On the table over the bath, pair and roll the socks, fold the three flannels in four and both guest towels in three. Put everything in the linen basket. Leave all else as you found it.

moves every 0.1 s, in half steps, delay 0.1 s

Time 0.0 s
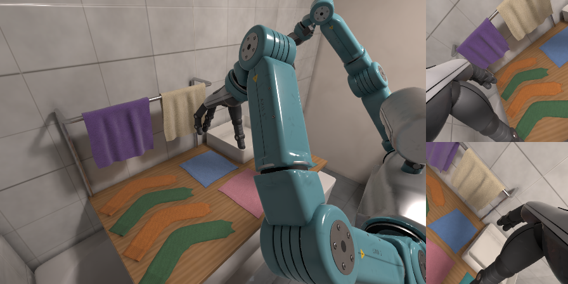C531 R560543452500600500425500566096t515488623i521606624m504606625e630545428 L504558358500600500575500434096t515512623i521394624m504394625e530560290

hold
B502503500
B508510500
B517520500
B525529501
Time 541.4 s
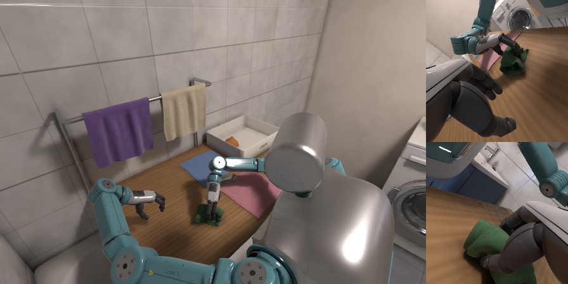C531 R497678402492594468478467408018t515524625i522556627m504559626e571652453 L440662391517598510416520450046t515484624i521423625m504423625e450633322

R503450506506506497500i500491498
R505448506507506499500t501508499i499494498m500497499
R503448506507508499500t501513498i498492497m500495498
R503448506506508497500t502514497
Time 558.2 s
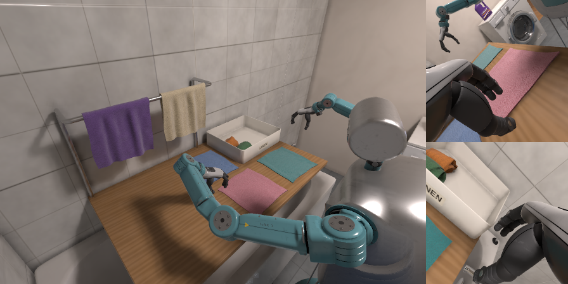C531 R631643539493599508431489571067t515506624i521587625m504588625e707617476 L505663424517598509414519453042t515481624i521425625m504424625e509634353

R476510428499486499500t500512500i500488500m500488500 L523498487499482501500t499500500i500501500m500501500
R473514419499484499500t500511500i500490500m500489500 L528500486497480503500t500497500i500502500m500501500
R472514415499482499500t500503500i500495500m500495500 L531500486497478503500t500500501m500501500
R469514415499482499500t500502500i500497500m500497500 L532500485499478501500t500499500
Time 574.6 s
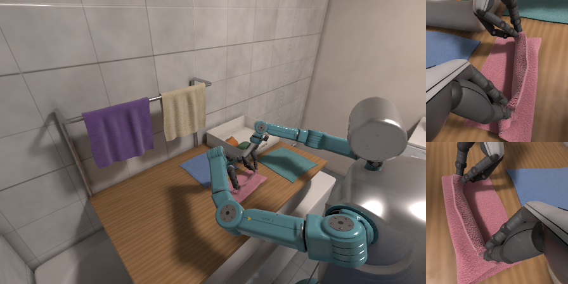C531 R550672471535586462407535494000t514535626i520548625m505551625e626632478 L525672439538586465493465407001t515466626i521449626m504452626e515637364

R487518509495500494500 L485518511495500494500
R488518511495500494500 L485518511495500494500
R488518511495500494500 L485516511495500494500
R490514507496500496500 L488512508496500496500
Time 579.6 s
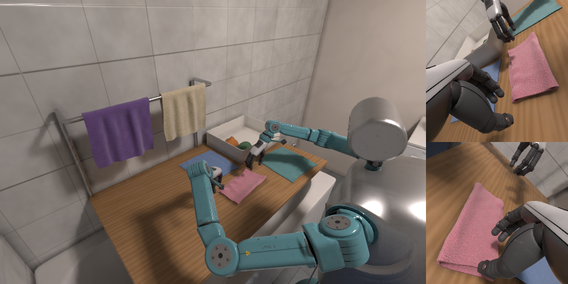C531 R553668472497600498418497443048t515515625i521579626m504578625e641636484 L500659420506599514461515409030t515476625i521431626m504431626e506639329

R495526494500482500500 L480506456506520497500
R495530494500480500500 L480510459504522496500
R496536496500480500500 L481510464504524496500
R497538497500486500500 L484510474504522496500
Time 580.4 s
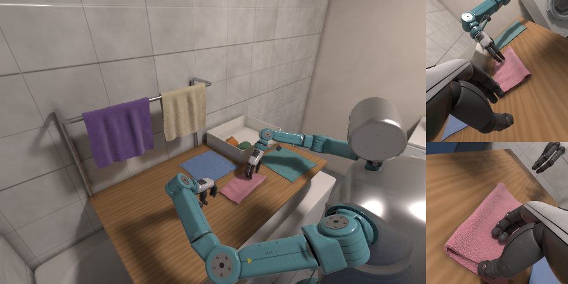C531 R552681470498600498431498427048t515515625i521579626m504578625e636641480 L494662408514597518439523424030t515476625i521431626m504431626e507640327

hold
hold
R499502499t500504500i500496500m500497500
R497502497t500506500i500494500m500495500
R496502496m500495500
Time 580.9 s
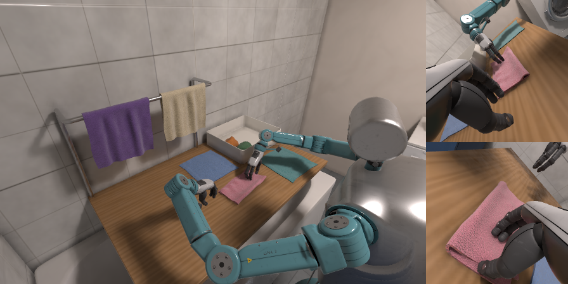C531 R552682470498600498431497427045t515517625i521577626m504576625e636641480 L494662408514597517439522424030t515476625i521431626m504431626e507640327

R496502498t500505500i500494500m500495500
R496502498t500505500i500494500m500495500
R496502496t500505500i500493500m500495500
R496502496t500506500i500493500m500495500
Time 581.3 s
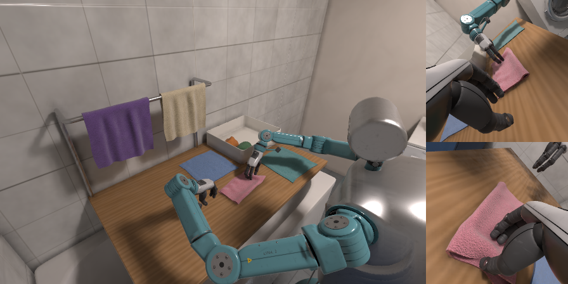C531 R551682469498600498431497427033t515523625i521570626m504570625e635641480 L494662408514597517439522424030t515476625i521431626m504431626e507640327

R496502496t500506499i500493499m500495500
R497502497t500506499i500492499m500495500
R497502497t500505500i500493500m500495500
R496502496m500495500
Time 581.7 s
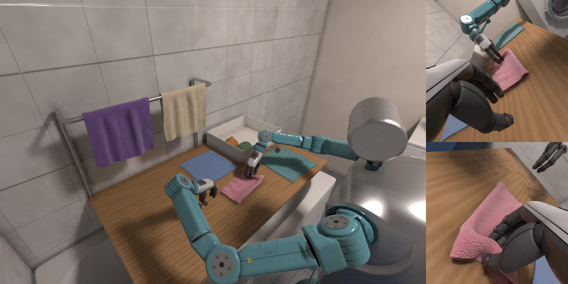C531 R550682468498600498431497427019t515529624i521562626m504564625e635641480 L494662408514597517439522424030t515476625i521431626m504431626e507640327

R496502496t500504500i500494500m500495500
R496502496t500506499i500493499m500495500
R496502496t500507499i500493499m500495500
R497502497t500503499i500493499m500495500
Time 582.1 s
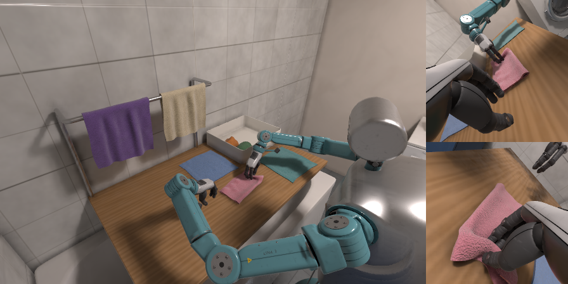C531 R549682467498600498431497427013t515530625i522556626m504558626e634641479 L494662408514597517439522424030t515476625i521431626m504431626e507640327

R497502497i499493499m500494500
R497502497i499493498m500494499
Ri500493498m500494499
Rm500494499
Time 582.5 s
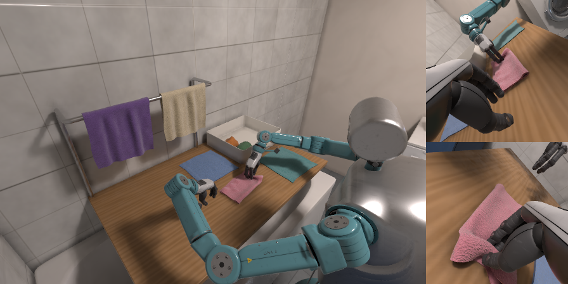C531 R549681467498600498431498427010t514527625i521551626m504553626e634641479 L494662408514597517439522424030t515476625i521431626m504431626e507640327

Rm500495500
Rt502509498i499498499m500499499
Rt502514497i498495498m500498498
Rt502516497i498493498m501497498
R500496500
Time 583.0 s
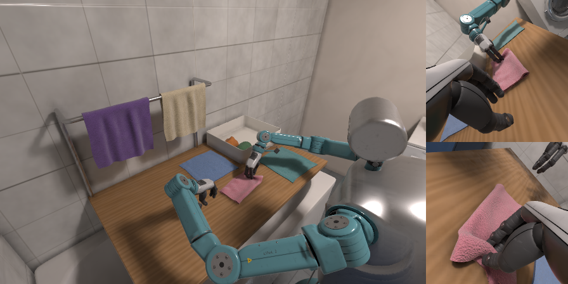C531 R549681467498600498431498427007t514528625i521550625m504550625e634641479 L494662408514597517439522424030t515476625i521431626m504431626e507640327

R499490499501500499500
R495484497504500496500t503515496i500492497
R493478495506500495500m500496498
R496474496506500495500
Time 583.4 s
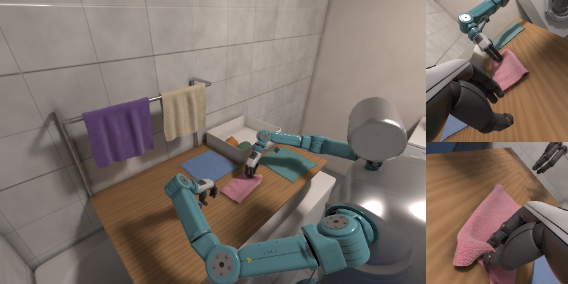C531 R548679466500600500431501427005t513530625i521550626m505550625e632639479 L494662408514597517439522424030t515476625i521431626m504431626e507640327

R497476494504500496500
R497480497503500497500
R499488499503500497500
hold
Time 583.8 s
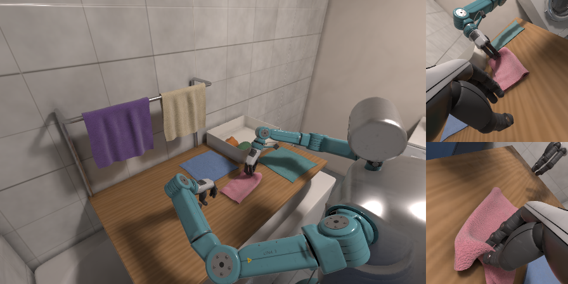C531 R548674466503600503431505427005t513530625i522550625m505550625e630636479 L494662408514597517439522424030t515476625i521431626m504431626e507640327

hold
hold
R496494496503500497500
R493486493503500495500e486480499
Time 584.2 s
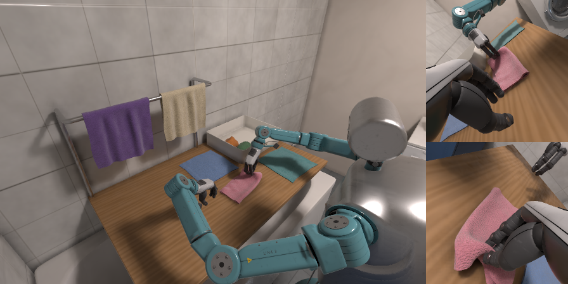C531 R548674466504600504431506428005t513530625i522550625m505550625e629635479 L494662408514597517439522424030t515476625i521431626m504431626e507640327

R491480490506500492500
R487476488510500491500
R484476482512500489500
R481478479513500488500
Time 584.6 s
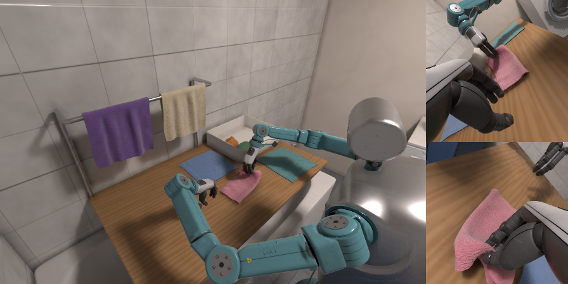C531 R545670463510599510432514428005t513530625i522550625m505550625e624630477 L494662408514597517439522424030t515476625i521431626m504431626e507640327

R479484476519500488500
R476488473523500490500
R476490470523502490500
R477492472523502490500
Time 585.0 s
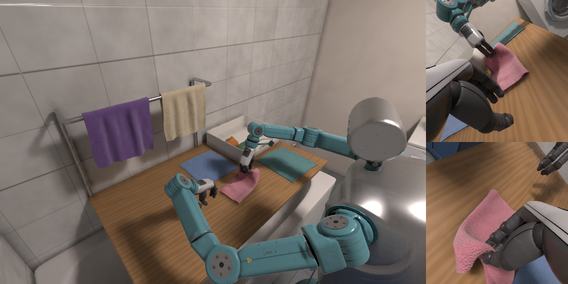C531 R541666458518595524434530431005t513530625i522549625m505550625e614624471 L494662408514597517439522424030t515476625i521431626m504431626e507640327

R475496472522500491500
R475500472522500491500
R473504473522502491500
R476508473522502491500e459474451
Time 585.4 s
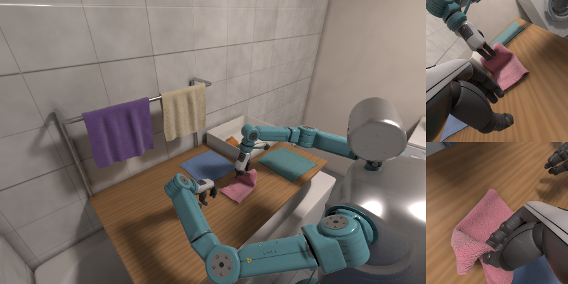C531 R536665453525589539436545438005t513530625i522549625m505550625e605620462 L494662408514597517439522424030t515476625i521431626m504431626e507640327

R477512475522502491500e462472448
R477516477520504493500e465484446
R480520480516502494500
R483518483513502494500
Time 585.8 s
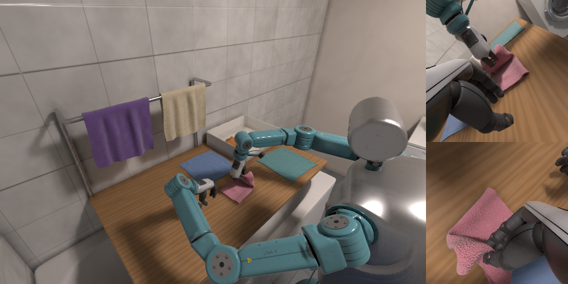C531 R531668449532580551438558447004t513530625i522549625m505550625e598616451 L494662408514597517439522424030t515476625i521431626m504431626e507640327

R488514487510502496500
R492510491509500498500 L500500500
hold
hold
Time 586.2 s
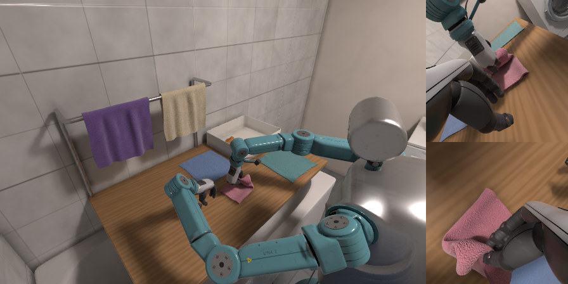C531 R529671446535575556439563452004t513530625i522549625m505550625e595617445 L494662408514597517439522424030t515476625i521431626m504431626e507640327

R500500500
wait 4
R499500499
hold
hold
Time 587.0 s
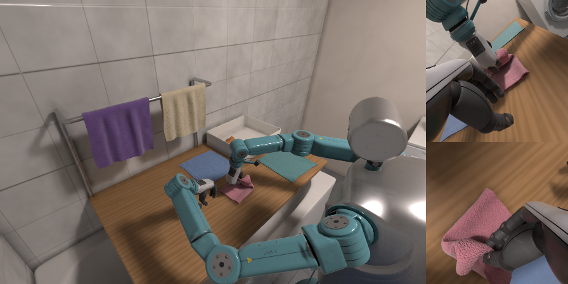C531 R529671446534575556439563452004t513530625i522549625m505550625e594617445 L494662408514597517439522424030t515476625i521431626m504431626e507640327

hold
R497502497
R495504494499500501500
R489508491497500503500
R485508486497500503500
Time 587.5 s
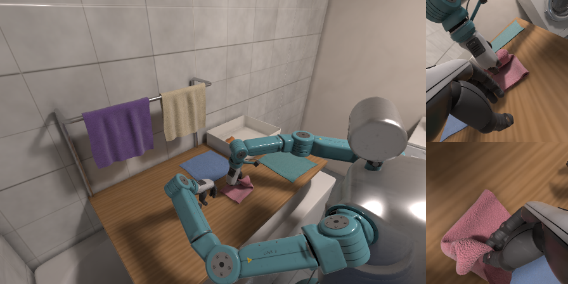C531 R528671445534576555439563452004t513530625i522549625m505550625e594617443 L494662408514597517439522424030t515476625i521431626m504431626e507640327

R485510484497498503500
R487510485496498504500
R487510488
R485508486498500504500
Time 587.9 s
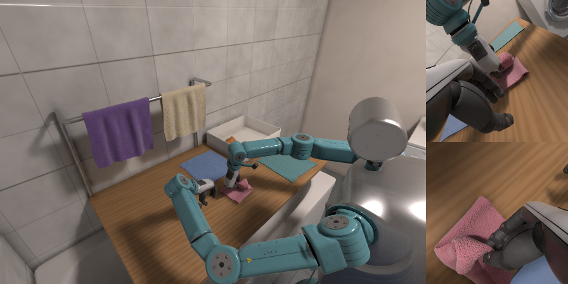C531 R525674442532578553438560449004t513530625i522549625m505550625e592619439 L494662408514597517439522424030t515476625i521431626m504431626e507640327

R488506489498500504500
R492504494
R497502497499498501500
R499500499
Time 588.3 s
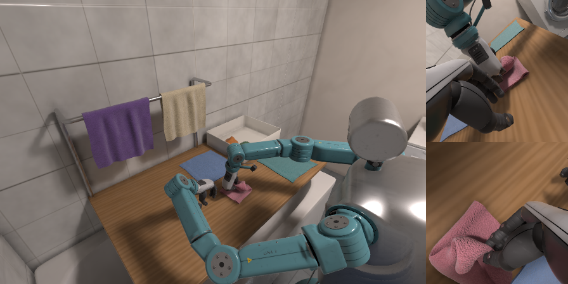C531 R523675440530579553437558449004t513530625i522549625m505550625e591619437 L494662408514597517439522424030t515476625i521431626m504431626e507640327

hold
hold
hold
hold
R499498499496500501500
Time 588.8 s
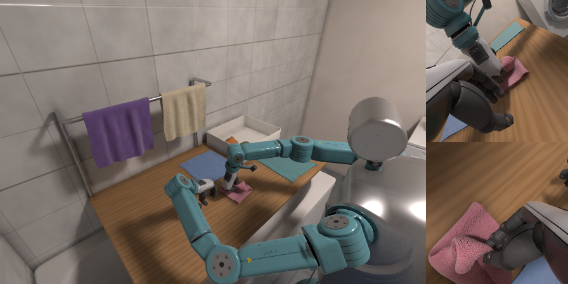C531 R523675440530580553437558448004t513530625i522549625m505550625e592619437 L494662408514597517439522424030t515476625i521431626m504431626e507640327

R499496499491500502500t502510497i499498499m500501499
R499496499491500502500t502501499i500512502m499512501
R497496497493498504500t502494500i499514500m500514500
R497496497491498505500t502492500i499520500m500517500
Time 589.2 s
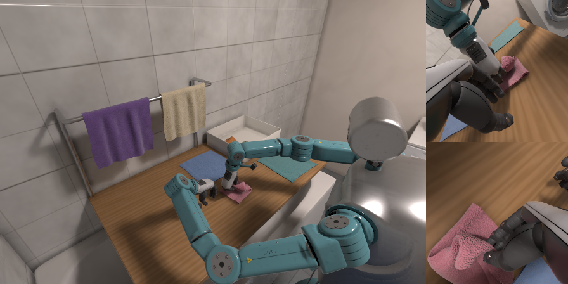C531 R522674439528583548436553444015t515530624i521559627m504560625e592619439 L494662408514597517439522424030t515476625i521431626m504431626e507640327

R497496500491498505500t501492500i500513499
Rt500497500i500507499m500506500
R500498500i500501499
Ri500499500
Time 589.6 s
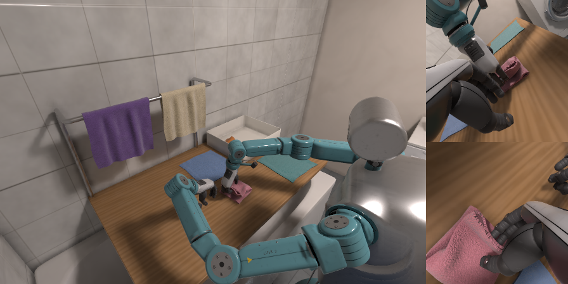C531 R522674439525586545436550442033t515523625i521571625m504571625e593619441 L494662408514597517439522424030t515476625i521431626m504431626e507640327

hold
hold
hold
R493494493493500504500t500496500i500504500m500504500
R488486487485498508500t500491500i500509500m500509500
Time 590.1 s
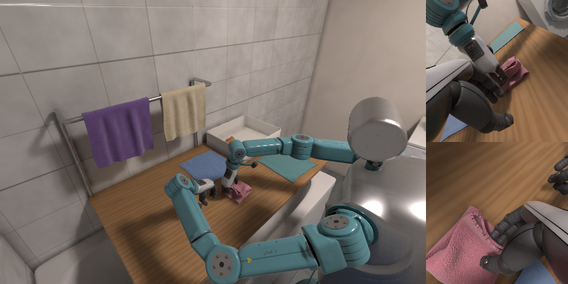C531 R521673439525586545435549442032t515523625i521570625m504571625e593619442 L494662408514597517439522424030t515476625i521431626m504431626e507640327

R485478486481498512500
R488472489476498516500e514490536
R492466494472496517500e524488548
R501462501471496518500e529492560
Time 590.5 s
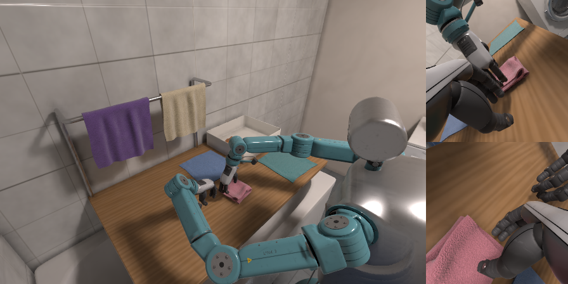C531 R518668436516594531432533434049t515515625i521579625m504579625e596618448 L494662408514597517439522424030t515476625i521431626m504431626e507640327

R511456512471498518500e537498566
R520456522469498517500e544506568
R528466531471498515500e550516568
R535478539474498516500
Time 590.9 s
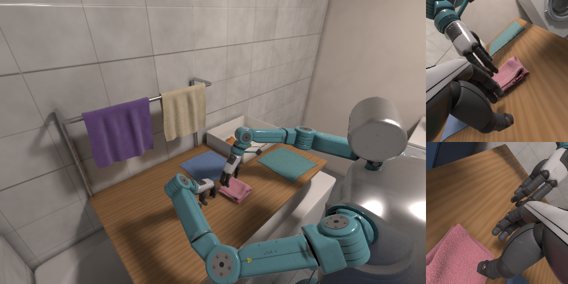C531 R521660438502599510431509428050t515514625i521579625m504580625e605619462 L494662408514597517439523424030t515476625i521431626m504431626e507640327

R539490543478498514500
R541498543481500512500
R543506542484500509500
R543512539485500508500
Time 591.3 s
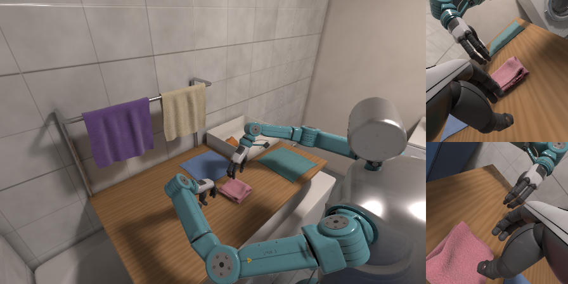C531 R529658446492600495432490428050t515514625i521579625m504580625e618626474 L494662408514597517439522424030t515476625i521431626m504431626e507640327

R538514536487500506500
R534514532490500507500
R526512523493500504500
R516508515
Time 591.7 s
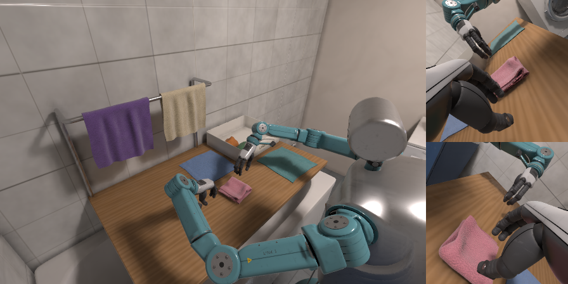C531 R536660453486598486432481429050t515514625i521579625m504580625e627632479 L494662408514597517439522424030t515476625i521431626m504431626e507640327

R507506507499498501500
R503502503
hold
hold
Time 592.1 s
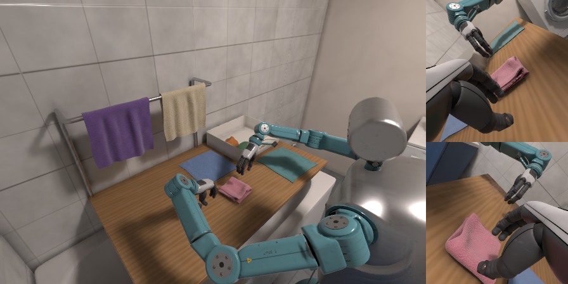C531 R538661455485598485433479429050t515514625i521579625m504580625e628633479 L494662408514597517439522424030t515476625i521431626m504431626e507640327

R496508496t500501500i500499500m500499500
R492516494499502499500e495500497
R489526491
R488532489501502499500
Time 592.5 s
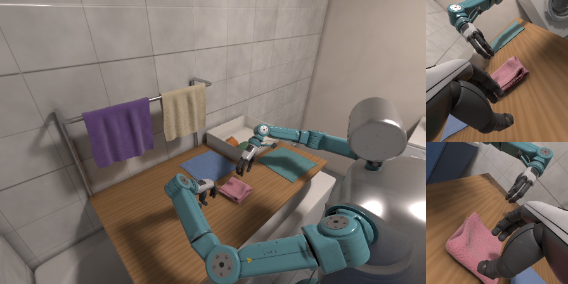C531 R537664454486598485432479429048t515515625i521578626m504579625e627633478 L494662408514597517439522424030t515476625i521431626m504431626e507640327

R488540489501502499500
R488542489500504500500
R492542494500504500500
R496542496
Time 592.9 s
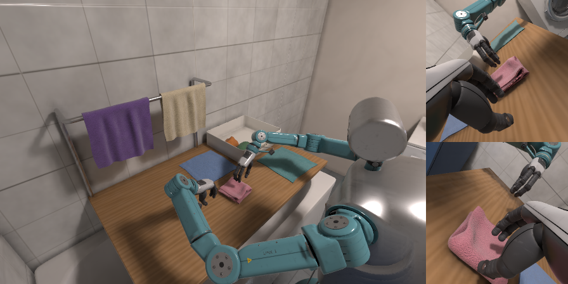C531 R534673452486598485431480431048t515515625i521578626m504579625e626637476 L494662408514597517439522424030t515476625i521431626m504431626e507640327

R499538499
R499534499
R500526500
R500518500
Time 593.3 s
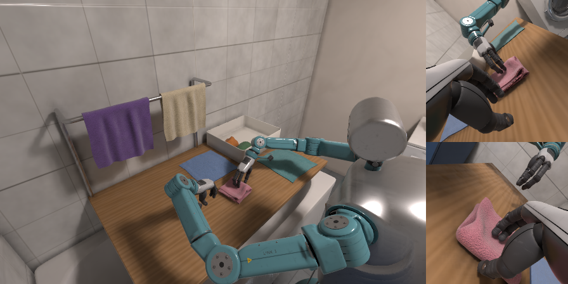C531 R534680451486598485431480431048t515515625i521578625m504579625e626641475 L494662408514597517439522424030t515476625i521431626m504431626e507640327

R500510500
hold
R500502500
hold
Rt500503500i500497500m500497500
R499502499499500501500t500505500i500495500m500495500
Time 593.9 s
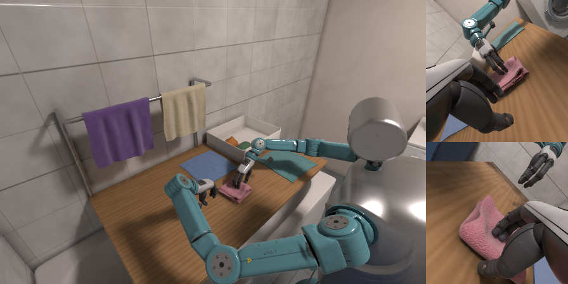C531 R534681451486598485431480431047t515516625i521578625m504578625e626642475 L494662408514597517439522424030t515476625i521431626m504431626e507640327

R497502497498502504500t500505500i500495500m500495500
R497500497498502504500t500505500i500495500m500495500
R496500498497500503500t500505500i500494500m500495500
R496502498496500504500t500505500i500494500m500495500
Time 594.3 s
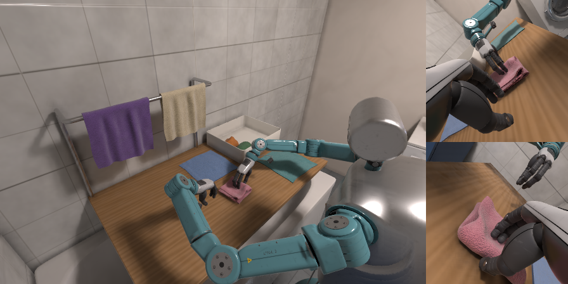C531 R533681451483597484431477432035t515522625i521572626m504572625e626643475 L494662408514597517439522424030t515476625i521431626m504431626e507640327

R497502497496500504500t500505500i500494500m500495500
R497500497496500504500t500505500i500494500m500495500
R496500496496500504500t500506500i500493500m500495500
R496500496497500503500t500506500i500493500m500494500
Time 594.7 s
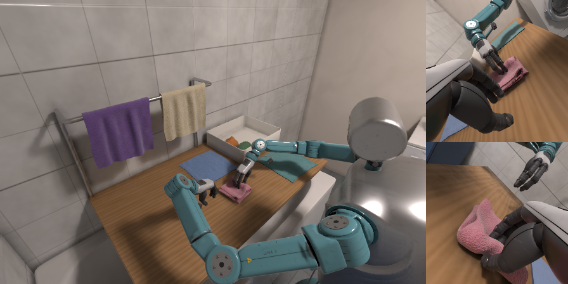C531 R532681450480596480432472433025t515527625i521566626m504567626e627644474 L494662408514597517439522424030t515476625i521431626m504431626e507640327

R496502496497500503500t500506499i500492499m500494499
R496502496496500504500t500508499i500492499m500494499
R496502496496500504500t500505499i500492499m500494499
R496500496496500504500t500502499i500493499
